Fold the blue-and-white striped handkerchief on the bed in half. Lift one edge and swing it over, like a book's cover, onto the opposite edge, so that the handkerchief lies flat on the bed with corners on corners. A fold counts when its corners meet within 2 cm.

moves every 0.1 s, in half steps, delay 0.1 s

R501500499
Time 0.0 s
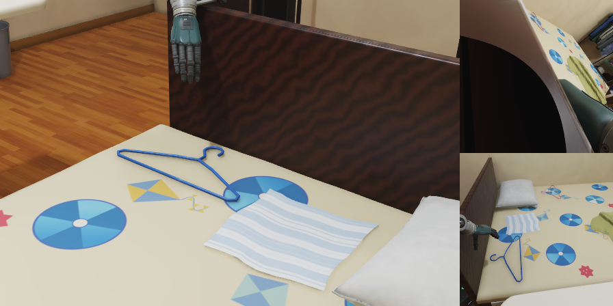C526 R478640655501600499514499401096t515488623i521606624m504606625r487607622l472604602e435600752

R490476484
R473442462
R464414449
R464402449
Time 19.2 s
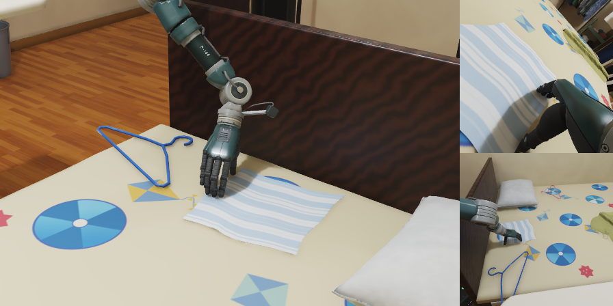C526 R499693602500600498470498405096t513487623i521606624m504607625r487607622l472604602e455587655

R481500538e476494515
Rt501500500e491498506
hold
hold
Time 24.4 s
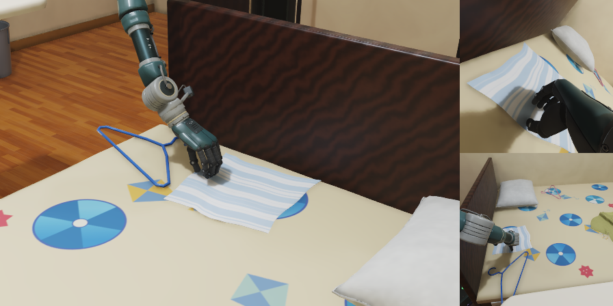C526 R488691611509600496587490452030t515524624i521569626m504569625r488570622l472572609e436585672

R500506500
hold
hold
R506504500t499499500
R511504497
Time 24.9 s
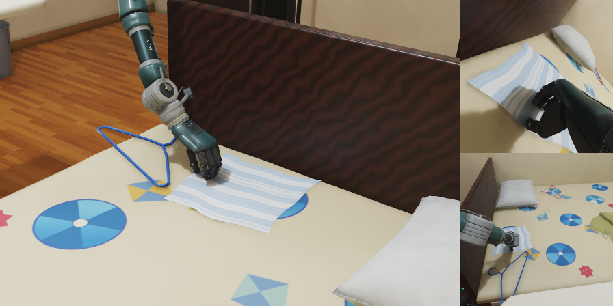C526 R488692611508600496587491452029t516525624i521569626m504569625r488570622l472572609e437586672

R516504493
R518506493
R520506492t498504500
R521506493t498507499
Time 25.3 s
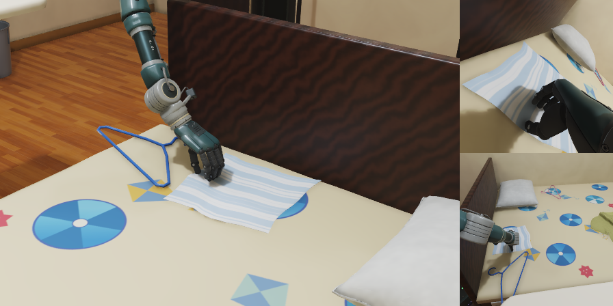C526 R490692610508600496587491451037t515517625i521569626m504569625r488570622l472572609e439586670

R518510493504498507500t499510499
R514510497508500517500t499512499
R510508499506500514500t500513499
R506506500t500513499
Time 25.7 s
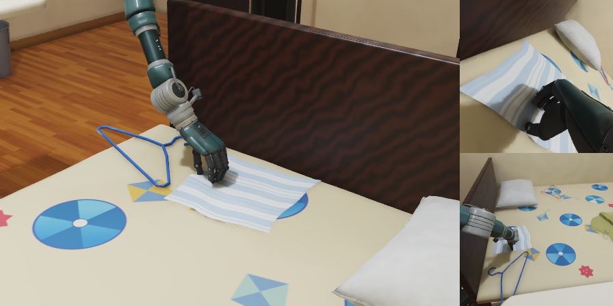C526 R492692608501600500587499451036t514518625i521569626m504569625r488570622l472572609e442583664

Rt500507499
R500504503500500500500i500504501
Rt501501500m500502501
Rt501499500i500504501
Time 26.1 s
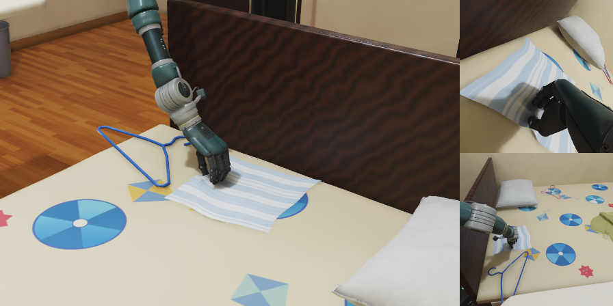C526 R492692608499600500588501452022t514530624i521567625m504568625r488570622l472572609e443582663

Rt501502500i500500501m500499501r500497500l500497500
Rt501503500i500497500m500496500r500495500l500495500
Ri500496500m500495500r500495500l500495500
Ri500495500m500495500r500495500l500495500
R499506504t500502500m500495500r500495500l500495500
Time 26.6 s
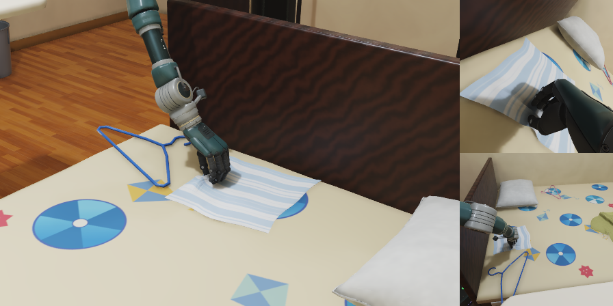C526 R493692608500600500588500452017t515532624i521565625m504564625r488565622l472567609e443582663

Ri500497500m500495500r500495500l500495500
Rt500503501i500500499m500495500r500495500l500495500
Rm500495500r500495500l500495500
Rt500504500m500495500r500494500l500494500
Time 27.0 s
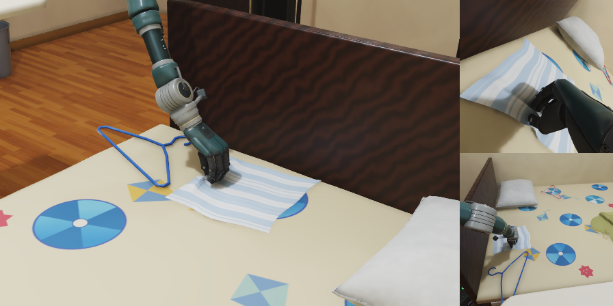C526 R493692608500600500588500452012t515534624i521564625m504559625r488559622l472561609e443582663

Rt500504500i500502501m500495500r500494500l500494500
Rt500504500m500495500r500494500l501494500
Rt500505500m500495500r500494500l501494500
R499506504t500505500m500499500
